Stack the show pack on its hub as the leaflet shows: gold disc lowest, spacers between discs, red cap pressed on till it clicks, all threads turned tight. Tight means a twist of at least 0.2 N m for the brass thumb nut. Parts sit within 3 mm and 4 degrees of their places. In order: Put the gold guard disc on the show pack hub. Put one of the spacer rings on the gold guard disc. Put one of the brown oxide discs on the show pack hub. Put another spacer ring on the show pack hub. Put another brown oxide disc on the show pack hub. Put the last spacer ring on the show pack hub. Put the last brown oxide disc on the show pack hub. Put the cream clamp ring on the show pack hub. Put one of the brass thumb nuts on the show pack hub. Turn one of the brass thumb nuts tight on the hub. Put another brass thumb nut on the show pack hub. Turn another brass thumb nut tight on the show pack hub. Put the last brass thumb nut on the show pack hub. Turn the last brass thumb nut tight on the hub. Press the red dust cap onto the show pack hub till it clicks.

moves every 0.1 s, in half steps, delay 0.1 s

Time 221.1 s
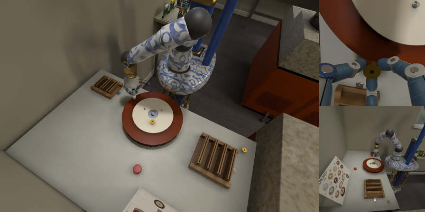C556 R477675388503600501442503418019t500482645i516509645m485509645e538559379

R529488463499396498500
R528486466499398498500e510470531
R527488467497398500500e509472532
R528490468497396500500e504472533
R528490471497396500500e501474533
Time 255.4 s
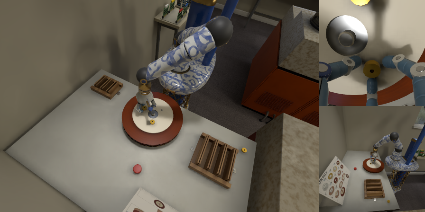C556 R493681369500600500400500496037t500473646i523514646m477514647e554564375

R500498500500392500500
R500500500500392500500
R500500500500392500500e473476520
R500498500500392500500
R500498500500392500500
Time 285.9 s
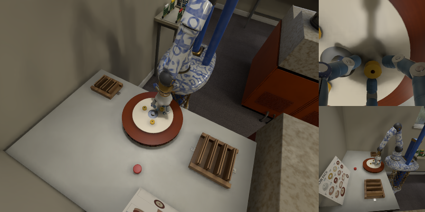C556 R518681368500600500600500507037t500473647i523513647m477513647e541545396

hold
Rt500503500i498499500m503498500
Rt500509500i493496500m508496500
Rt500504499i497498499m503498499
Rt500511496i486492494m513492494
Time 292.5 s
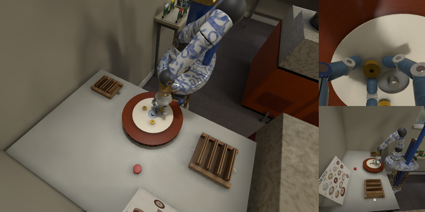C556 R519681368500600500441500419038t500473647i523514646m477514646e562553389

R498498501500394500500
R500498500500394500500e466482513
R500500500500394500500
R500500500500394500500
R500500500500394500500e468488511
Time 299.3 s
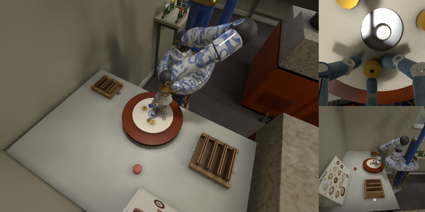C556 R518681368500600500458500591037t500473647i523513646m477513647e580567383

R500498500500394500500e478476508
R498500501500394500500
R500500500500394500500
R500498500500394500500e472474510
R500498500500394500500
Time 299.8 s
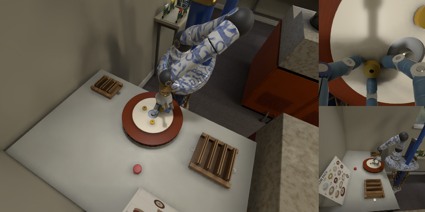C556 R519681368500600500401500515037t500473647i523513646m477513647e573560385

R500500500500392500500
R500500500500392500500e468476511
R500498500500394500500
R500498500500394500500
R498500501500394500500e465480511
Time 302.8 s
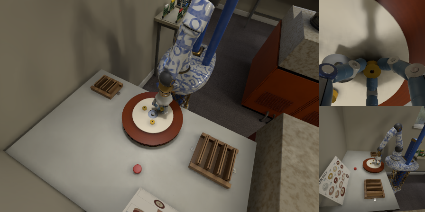C556 R518681368500600500593500464020t500482645i516509645m485509645e546546394

R500498500500608500500t500523487i472484481m528483480e535510489
R500498500499606498500
R500498500499608498500e538512489
R500498500500608500500
R500498500500608500500
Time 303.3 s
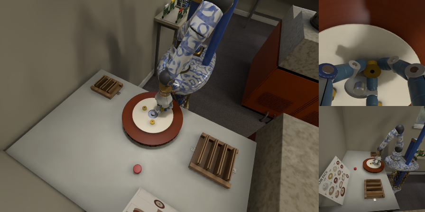C556 R518681368500600500520500402020t500482645i516508645m485509645e555550391

R500498500500608500500
R500498500500606500500e541520486
R500498500500608500500
R500498500500608500500
R500498500500608500500e539524488
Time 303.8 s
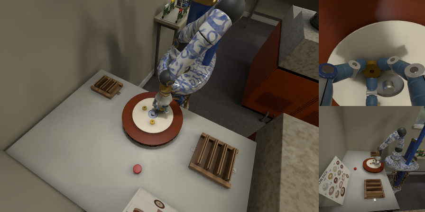C556 R518681368500600500428500430020t500482645i516509645m485509645e565554388

R500498500500608500500
R500498500500608500500e535526489
R500498500500608500500
R500498500500608500500e533526490
R500498500500608500500
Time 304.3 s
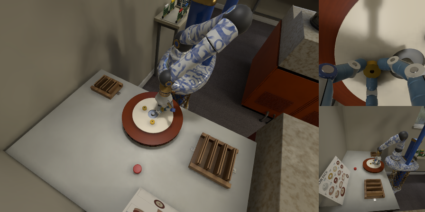C556 R519681368500600500403500524020t500482645i516509645m485509645e574562384

R500498500500608500500e529526491
R500498500500608500500
R500498500500608500500e526526494
R498498501500608500500
R498498501500608500500e523526493
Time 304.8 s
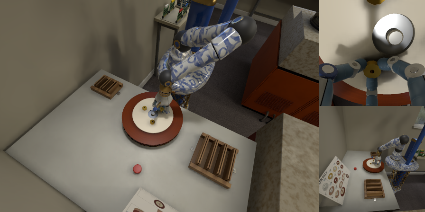C556 R519681368500600500469500595020t500482645i516509645m485509645e581569382

R498498501500606500500
R500498500500606500500
R498498501500608500500e520526493
R498498501500610500500
R500498500501602502500
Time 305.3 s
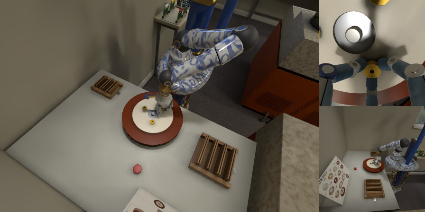C556 R519681368500600499563500578020t500482645i516509645m485509646e586575380

R498498501502564499500
R498498501500522500500
Re506506500
R500498500500500500500
hold
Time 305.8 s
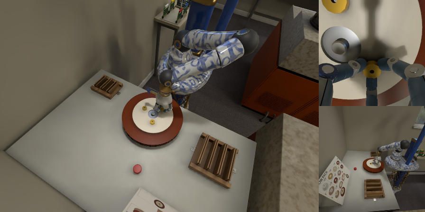C556 R519681368500600500582500557020t500482645i516509645m485509646e588577380

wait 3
R498496501
hold
hold
Rt500517491i479487487m522486486
R500496500500498500500t500506497i492495496m508495496
Rt500499500i501500500m500501500
R500496500500496500500t500499500i501501500m499501500
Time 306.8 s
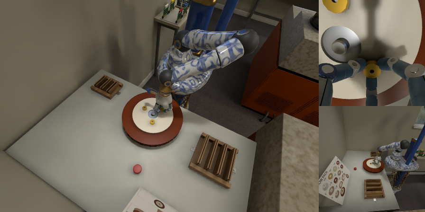C556 R519681368500600500582500558022t500481646i517510646m483509646e587577380

R500496500500484500500t500499500i501501500m499501500
R498498501500464500500t500498499i501501499m499501499
R498498501500432500500t500495500i504502500m496503500
R500498500500406500500t500494500i505502500m494504500e490482506
R500500500500394500500t500496501i504502501
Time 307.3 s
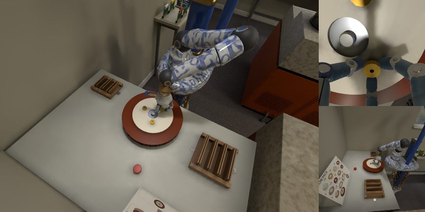C556 R518681368500600500547500588032t500476646i521512646m479512646e585574381

R501500502500392500500t500498501m498501501e487478506
R500500500500392500500
R500500500498392501500t500499500
R500498500498392501500i501500500e479474510
R500498500500390500500
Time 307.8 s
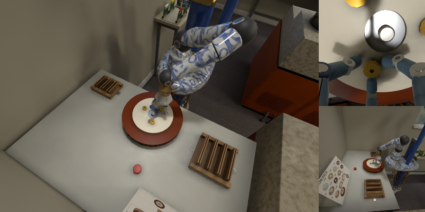C556 R518681368500600500450500586037t500473646i523513647m477513647e580567383

R500500500500392500500
R500500500500392500500e474474509
R500498500500392500500
R500498500500390500500e472474510
R500500500500390500500
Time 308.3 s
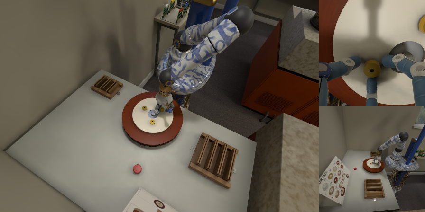C556 R519681368500600500400500503038t500473646i523513647m477513647e573560385

R498500501500392500500
R500498500500392500500e466476513
R500498500500394500500
R500500500500392500500
R500500500500392500500e463480512
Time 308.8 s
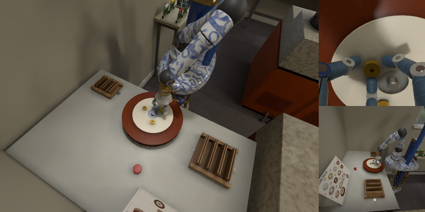C556 R519681368500600500444500417038t500473646i523513647m477513647e563553389

R500498500500392500500
R500498500500392500500
R499500498500392500500e465484511
R499500498500392500500
R500500500500392500500
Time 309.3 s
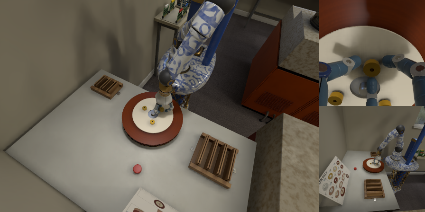C556 R518681368500600500540500408038t500473646i523513647m477513647e553548392

R500500500500392500500e468488511
R500500500498392501500
R500500500498398501500
R498500501500436500500
hold
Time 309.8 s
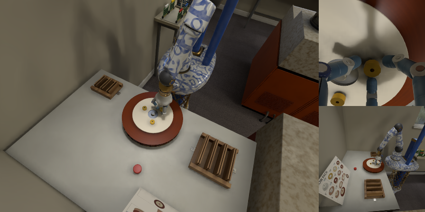C556 R518681368500600500596500473038t500473646i523513647m477513647e544546395

R503500500500498500500
hold
Rt500502500i497499500m504498499
Rt500508500i493496500m506497499
Rt500511500i490495500
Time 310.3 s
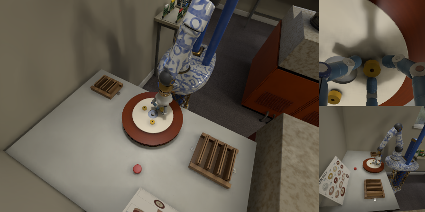C556 R519681368500600500597500474032t500476646i521512647m480512647e544546395

Rt500504500i495498500m504497500
Ri499500500m504498500
R500500500500502500500m504498500
R500500500500504500500t500506498i492495497m505497498
R500500500500512500500t500515494i481489490m515491491
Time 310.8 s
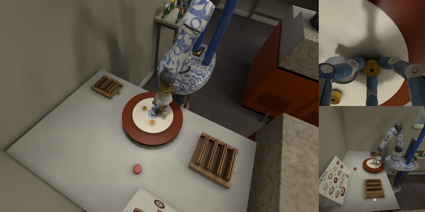C556 R519681368500600500596500472023t500480646i517510647m484510647e544546395

R500500500500526500500t500519491i475486485m522487486e516504494
R500498500500560500500i477487485
R500498500500592500500t500516492i478488487m520488488
R500498500502606499500t500517491i477488486m520488487
R500498500502608499500t500519490i475487484m522487485e538512486
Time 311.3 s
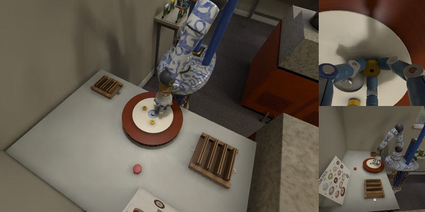C556 R519681368500600500562500422020t500482646i516509647m485509646e550547393

R500498500500608500500t500521489i473485482m524485483
R500498500500608500500t500521488i472485480m525485482e541516486
R500500500500608500500i472485481
R500498500500608500500
R500498500500610500500e539520488
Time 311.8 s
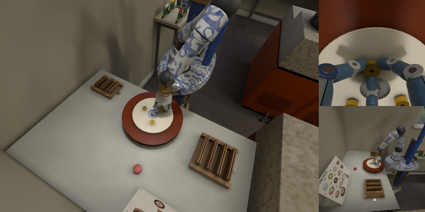C556 R518681368500600500467500406020t500482646i515509646m485509646e560552389

R500498500500610500500t500522488
R500498500500608500500i472485480m525484482
R500498500500608500500e539524488
R500498500500608500500
R500498500500610500500
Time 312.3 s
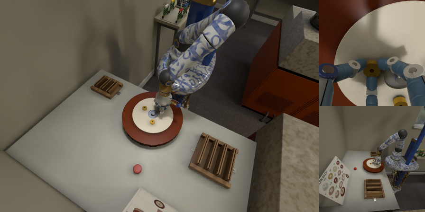C556 R519681368500600500402500479020t500482646i515509646m484509646e570558386

R500498500500610500500e536528490
R500498500500608500500
R500498500500608500500
R500498500500608500500e529528491
R500498500500610500500
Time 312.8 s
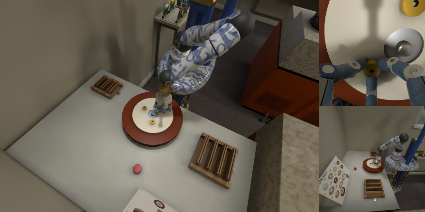C556 R519681368500600500430500572020t500482646i515509646m484509646e579566383

R500498500500602500500
R498498501500564500500e516518497
hold
R500498500500504500500
hold
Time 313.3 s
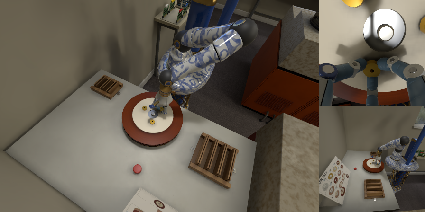C556 R519681368500600500472500596020t500482646i516509646m485509646e582569382

Ri471486480
hold
R500498500500510500500
R500498500500518500500
R500498500500522500500
R500498500500524500500
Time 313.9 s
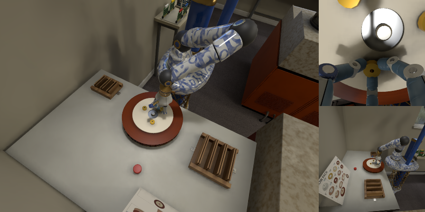C556 R519681368500600500480500598019t500482646i516509646m485510646e582570382

R498498501500524500500
R498498501500524500500
R500498500500524500500
R500498500500522500500i470487480
R498498501500514500500
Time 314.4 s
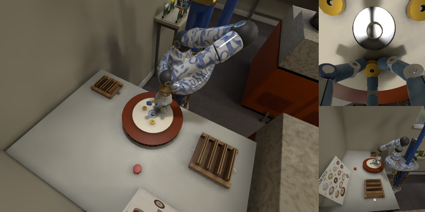C556 R519681368500600500502500600020t500482646i516509646m485510646e583571382

hold
hold
R500498500500510500500
R500498500500520500500i470488480m524482482
R498498501500524500500e507510496
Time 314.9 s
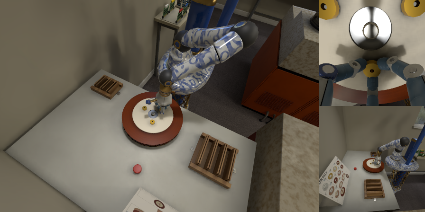C556 R519681368500600500510500599020t500482646i516509646m486510646e584571381

R498498501500524500500
R500498500500522500500
R500498500500524500500
R500498500500524500500i469489480m523481482
R498498501500522500500
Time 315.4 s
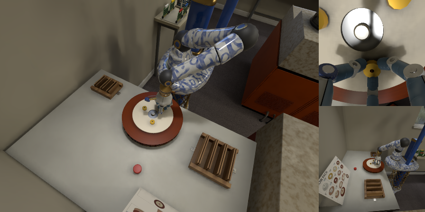C556 R519681368500600500531500595020t500482646i516508646m486510646e585573381

R498498501500514500500
hold
hold
R500498500500512500500
R500498500500520500500
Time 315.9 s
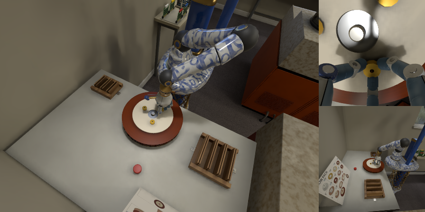C556 R519681368500600500539500592020t500482646i516508646m485510646e585574381

R500498500500524500500i469490480m523480482
R498498501500524500500e506508498
R498498501500524500500
R500498500500524500500
R500498500500524500500i468491481m523479482
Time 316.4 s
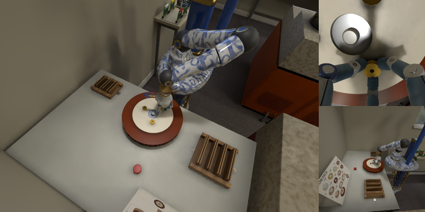C556 R519681368500600500557500582020t500482646i516508646m486511646e586575380

R498498501500524500500
hold
R498498501500506500500i468492480m521478482
hold
hold
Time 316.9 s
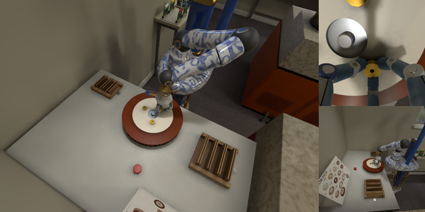C556 R519681368500600500566500575020t500482646i516508646m486511646e587576380

R500498500500514500500
R500498500500524500500t500521488i468493481m521478483
R500498500500528500500e507510499
R500498500499528498500m521477482
R500498500499518498500
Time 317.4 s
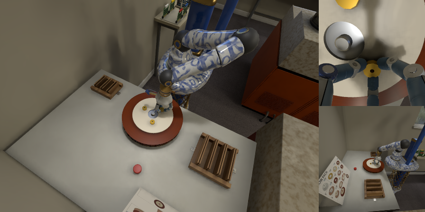C556 R519681368499600500577500564020t500482646i516508647m486511646e587577380

Ri467494480m522476481
hold
hold
R500498500500514500500m521476482
R500498500500526500500
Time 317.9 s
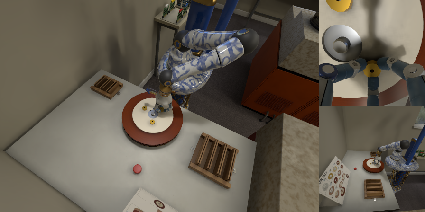C556 R519681368500600500582500558020t500482646i516508647m486511646e587577380

R500498500500530500500
R500498500500528500500
R500498500500518500500
hold
hold
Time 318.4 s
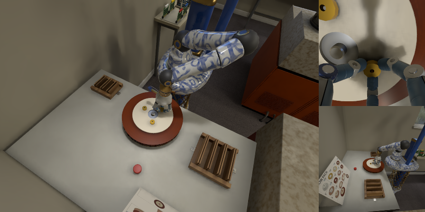C556 R518681368500600500590500543020t500482646i515510647m485510646e588578380

R500498500500498500500t500517491i476491486m519485487
R500498500500496500500t500506498i491498497m506493497
R500498500500496500500t500499500i500501500m499500500
R500496500500494500500t500499500i500501500e503502500
R500490500500494500500t500498499i501501499m498500499e505500503
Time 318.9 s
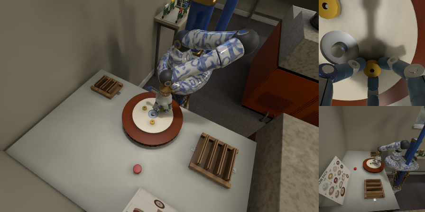C556 R518681368500600500588500547024t500480646i518510647m484512647e588578380

R501486502500496500500t500498499i501501499m498500499
R500480503t500494500i505503499m495502500
R498478501t500490501i509505500m491504501
R500480500
R500486500
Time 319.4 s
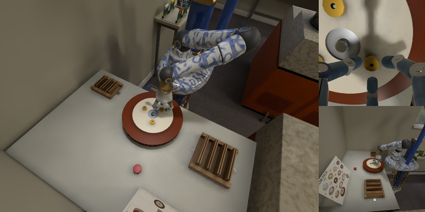C556 R519676368500600500587500549041t500471646i525515647m476514647e589575382

R500492500m497501500
hold
hold
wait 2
R497500497500492500500t500503500i497498500m503498500
R496500495500482500500t500504499i494496498m506497498
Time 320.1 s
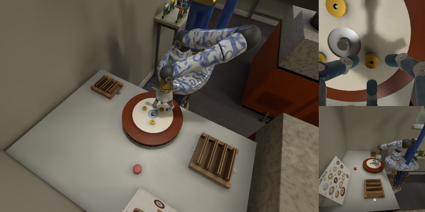C556 R519675368500600500587500549046t500470647i527516647m473515647e589574383

R494500490500468500500t500502500i498499500m502499500
R490500485500454500500t500504499i495497498m506497498
R486500478500436500500t500499501i501501501m499501501e479492491
R482498473500422500500e474490491
R480498470500410500500i502501501m497501501e468486490
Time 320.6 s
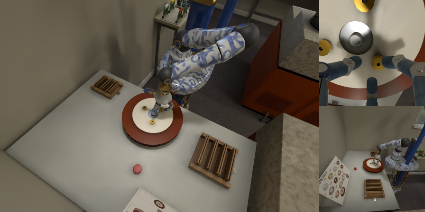C556 R516675364500600500559500581036t500473646i523513646m478513646e584572381

R479498468498402501500e464482491
R479500466497398500500e461482491
R479500466500398500500e461484491
R479498466498398501500e461484494
R480498467497400500500e461484494
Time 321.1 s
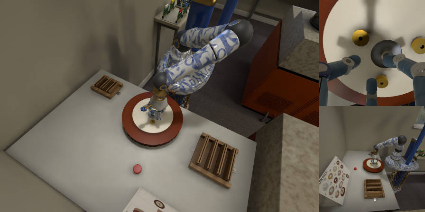C556 R510675355500600501471499596040t500472647i524514647m476514647e573568378

R480498470498406501500
R482500473500418500500
R486502478500434500500
R489508483500450500500
R495518491498474501500
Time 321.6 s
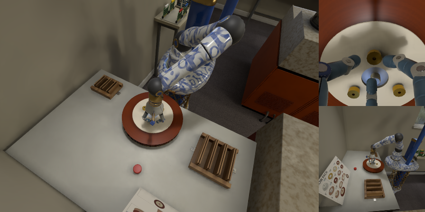C556 R506675347500600501413500550040t500472647i524514647m476514647e565566376

R497526497498492501500
R500526500
R500520500499500498500
hold
hold
